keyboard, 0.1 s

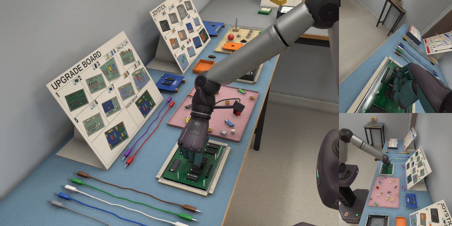R 66 676 704, 0 100 0, -40 0 -92, 0, tips 17 40 105, 21 50 106, 7 45 62, -10 43 56, -22 42 51. Base. Camera 693, -2 57 82, 100 3 0

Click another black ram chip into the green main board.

> r3 z2 thumb 0 -6 1 index -1 7 1 middle 0 0 3 ring 0 -1 3 little 0 -1 3
